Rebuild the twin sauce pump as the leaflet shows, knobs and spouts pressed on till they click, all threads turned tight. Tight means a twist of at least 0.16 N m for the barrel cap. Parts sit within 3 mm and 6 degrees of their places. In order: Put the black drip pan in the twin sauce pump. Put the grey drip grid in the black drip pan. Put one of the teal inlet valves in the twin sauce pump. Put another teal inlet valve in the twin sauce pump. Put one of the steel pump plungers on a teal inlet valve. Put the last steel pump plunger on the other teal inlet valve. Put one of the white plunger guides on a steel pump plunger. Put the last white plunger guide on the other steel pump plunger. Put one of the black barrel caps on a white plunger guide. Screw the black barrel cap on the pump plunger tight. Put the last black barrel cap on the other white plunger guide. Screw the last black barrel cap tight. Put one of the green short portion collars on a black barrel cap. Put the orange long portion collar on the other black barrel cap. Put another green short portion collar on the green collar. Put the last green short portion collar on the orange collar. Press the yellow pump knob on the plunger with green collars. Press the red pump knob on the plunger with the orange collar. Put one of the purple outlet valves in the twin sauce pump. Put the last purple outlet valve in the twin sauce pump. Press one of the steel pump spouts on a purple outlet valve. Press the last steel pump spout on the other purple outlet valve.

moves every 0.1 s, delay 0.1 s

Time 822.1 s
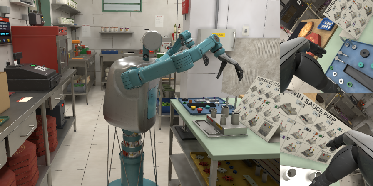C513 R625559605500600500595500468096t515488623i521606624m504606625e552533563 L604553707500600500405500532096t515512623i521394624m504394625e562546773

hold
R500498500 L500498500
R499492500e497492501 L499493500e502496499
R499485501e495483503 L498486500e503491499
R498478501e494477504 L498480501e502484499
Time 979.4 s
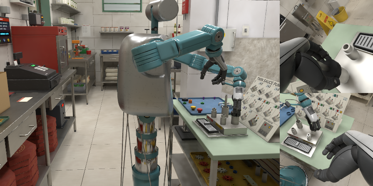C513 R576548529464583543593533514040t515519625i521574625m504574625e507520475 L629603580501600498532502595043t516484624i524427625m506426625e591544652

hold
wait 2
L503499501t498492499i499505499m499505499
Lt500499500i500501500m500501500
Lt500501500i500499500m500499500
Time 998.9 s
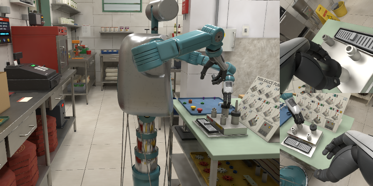C513 R576548529464583543593533514040t515519625i521574625m504574625e507519475 L625601610501600503534497594044t517484625i524425625m506425625e592541684

L501500500501548501500t500498500i500501500m500501500
L500500500501542501500t500501500i500499500m500499500
L500501500501524500500t500502500i500499500m500499500
L501502500501501499500t499502500i500498500m500498500
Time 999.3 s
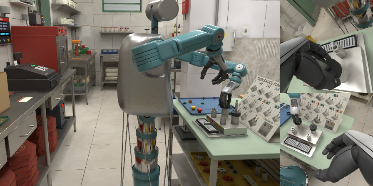C513 R576548529464583543593533514040t515519625i521574625m504574625e507519475 L625601610500600502579499562047t518486625i524424625m506424625e594540664

L501502501501474498500t499502500i500497500m500497500e501500536
L500501501501454498500t499503500i500496500m500495500
L500500502500447499500t499502500
L500499500499448498500i500498500e492493550
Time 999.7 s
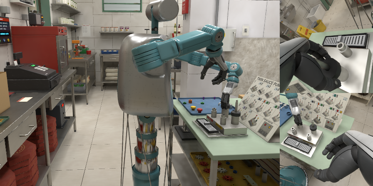C513 R576548529464583543593533514040t515519625i521574625m504574625e507520475 L626602610501600504535496594054t516488625i524420625m506419625e592541683

L500499499499454498500t499500500
L500499499498459499500i500499500
L499500500498462499500e496492517
L498500500499462499500e493509513
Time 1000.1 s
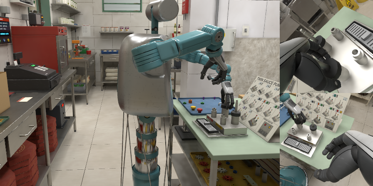C513 R576548529464583543593533514040t515519625i521574625m504574625e507520475 L626602610500600504473496596055t516489625i524419625m506419625e590536695

L499499499499460499500e490528506
L500500500499457499500e489537498
L501500500500451498500
L501500500500446498500
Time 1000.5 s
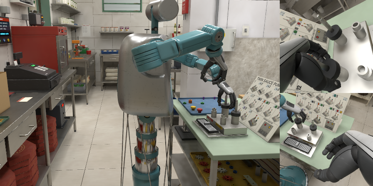C513 R576548529464583543593533514040t515519625i521574625m504574625e507520475 L625602610499600503421497561055t516489625i524419625m506418625e587548694

L501499499500443497500
L501499499500443497500t500496500i500504500m500504500
L500500500500443498500i500505500m500505500
L499500500501450499500t499495500i500505500m500505500e499511452
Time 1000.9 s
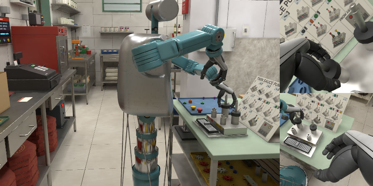C513 R576548529464583543593533514040t515519625i521574625m504574625e507520475 L626601610500600501401500483050t516486625i524422625m506422625e586557677

L499500500501471499500t499500500i500505500m500505500
L500501500501497500500i500505500m500505500
L500501501501526501500m500500499
L499501500501547502500t501496499i499500500m500501499e503487542
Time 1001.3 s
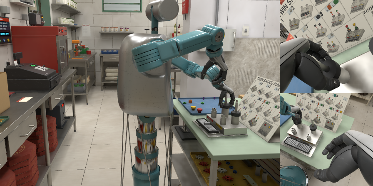C513 R576548529464583543593533514040t515519625i521574625m504574625e507520475 L626601610500600502403501474046t515487625i524426625m506425625e587558674

L498500500501556502500t501491499i499501500m500502499
L499500500501557502500t500487498i499504499m500505499
L500500500500557502500t499490499e498479538
L499500500500555502500t499489499i500507499m500506499
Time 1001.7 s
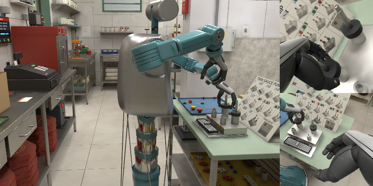C513 R576548529464583543593533514040t515519625i521574625m504574625e507520475 L625602610500600504415498553044t516484624i524425625m506425625e587550692

L500500501499550502500e504473516
L500500501499545502500
L501500501500542502500
L501500501501542502500
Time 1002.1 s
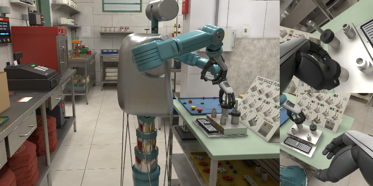C513 R576548529464583543593533514040t515519625i521574625m504574625e507519475 L625602610501600504468497595044t515484625i524425625m507425625e588542696

L501500501500542502500
L501500500500546502500
L501499500500551502500t499491498i499506499
L501499500500554502500t499496500i500503500m500502500
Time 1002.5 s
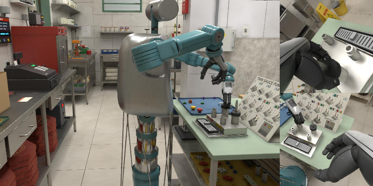C513 R576548529464583543593533514040t515519625i521574625m504574625e507519475 L625602610501600503543497590044t516484625i524425625m507425625e591543683

L501500500501554501500t500501500i500499500m500499500
L501499500501540501500t500501500
L500500500501519501500t500502500i500499500m500498500
Lt500503500i500499500m500498500
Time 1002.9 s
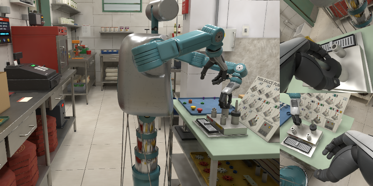C513 R576548529464583543593533514040t515519625i521574625m504574625e507519475 L626602610501600503579498562047t516485625i525423625m507423625e593541664

L500500501500501500500t500504500i500496500m500496500
Li500496500m500496500
Li499497500
hold
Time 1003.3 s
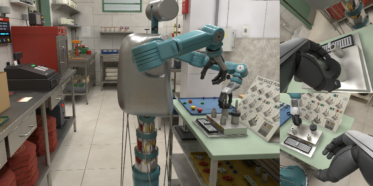C513 R576548529464583543593533514040t515519625i521574625m504574625e507519475 L626602610501600503579498561055t516489625i524419625m507419625e593541663

Lt499500500
L500500500500495500500
L500500499500477499500t500499500e501503532
L500501500500460499500
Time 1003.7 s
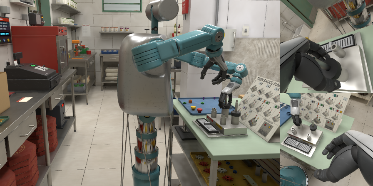C513 R576548529464583543593533514040t515519625i521574625m504574625e507519475 L626602609501600503570497571055t515489625i524419625m507418625e593542669

L499500502500452499500
L500499501499450499500e491500552
L499500500498453499500
L499500499498456499500
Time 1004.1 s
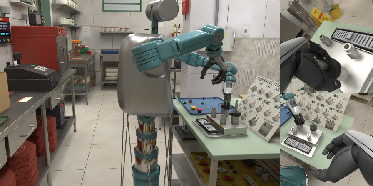C513 R576548529464583543593533514040t515519625i521574625m504574625e507520475 L626602610501600504507496600055t515488625i524419625m507418625e590542690

L499500500499458499500
L500499500499460499500e495499514
L499500500499459499500
L500500500499456499500
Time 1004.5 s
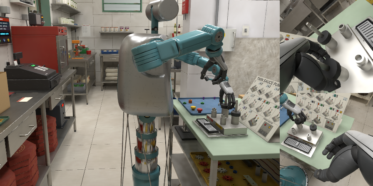C513 R576548529464583543593533514040t515519625i521574625m504574625e507519475 L625602610500600504449497586055t515488625i524419625m507418625e588542696

L501499499499453498500
L501500499500451498500
L501500499500450498500
L501500500500449498500e503516464
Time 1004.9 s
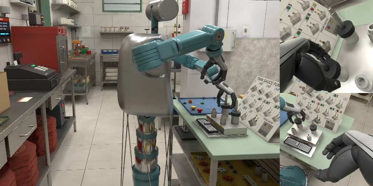C513 R576548529464583543593533514040t515519625i521574625m504574625e507519475 L625602610500600502406499533055t515488625i524419625m507418625e588550689

L500500500500449498500t500497500i500503500m500503500
L500500500501450499500t500495500i500505500m500505500
L500501500501454499500i500505500
L499501500501472499500t500495500i500505500m500505500e499505472
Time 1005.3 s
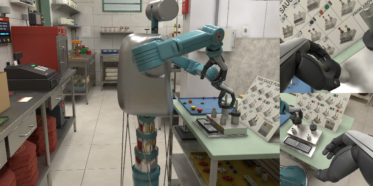C513 R576548529464583543593533514040t515519625i521574625m504574625e507519475 L626602610500600502407501462047t515485625i524423625m507423625e587556671

L499500500501495500500t500501500i500505500m500505500
L500500501501524501500t500499500i500501500m500501500
L500501501501546502500t500495499i500502499m500502499
L499501501501555502500t500489498i500503499m500503499e501483549
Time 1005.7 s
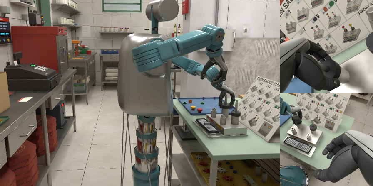C513 R576548529464583543593533514040t515519625i521574625m504574625e507519475 L626602610500600503401501488046t515485625i524425625m507424625e588554678

L499500500500557502500t500488498i500504499
L500500500500557502500i499505500m500505499
L500500500500555502500i499506500m500506499e499477530
L500500500500550502500e504472518
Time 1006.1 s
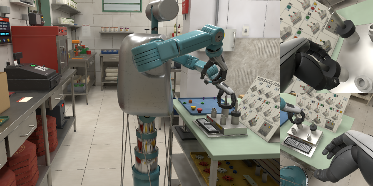C513 R576548529464583543593533514040t515519625i521574625m504574625e507519475 L625602610501600504430498571044t516483624i524425626m507424625e588545694

L500500501500544502500
L501499501500541502500
L501499501500539502500
L501500500500539502500
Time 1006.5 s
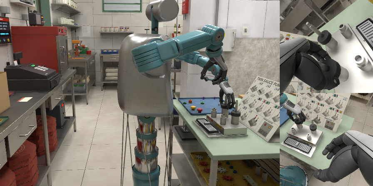C513 R576548529464583543593533514040t515519625i521574625m504574625e507520475 L625602610501600504475497597044t516483624i524425626m507424625e590539695

L501500500500541502500
L501499500500546502500
L501499500500551502500t499493499i500504499m500504499
L501499500500555502500t500498500i500501500m500501500
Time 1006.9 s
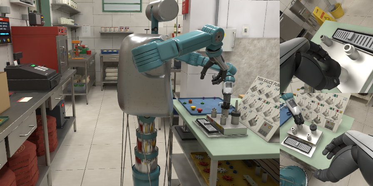C513 R576548529464583543593533514040t515519625i521574625m504574625e507520475 L625602610501600503540497592044t516483624i524425626m507424625e592542682

L501499500500550501500t500501500i500499500m500499500
L500499499501529501500t500502500i500499500m500499500
L500500499501503500500t499502500i500499500m500498500e501495493
L500501500501474499500t499502500i500498500m500497500e499500533
